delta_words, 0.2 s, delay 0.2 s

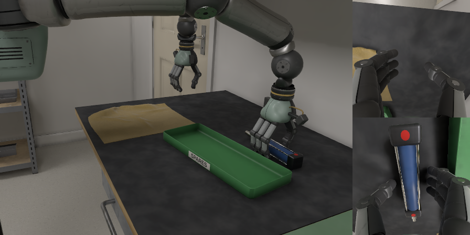R 279 384 797, -1 100 1, -91 -1 -42, 61, tips 0 -40 145, 23 39 147, 0 39 146, -23 39 147. L 45 334 1259, 1 100 0, 91 -1 42, 51, tips 0 36 145, 23 -34 146, 0 -33 147, -23 -34 146. Base. Camera 407, 1 35 94, 100 -2 0

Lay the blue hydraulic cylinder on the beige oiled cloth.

R right 0 close 22t500512500i500488500m500488500r500488500 L right 0 open 1t500500500i500500500m500500500r500500500 B500500500
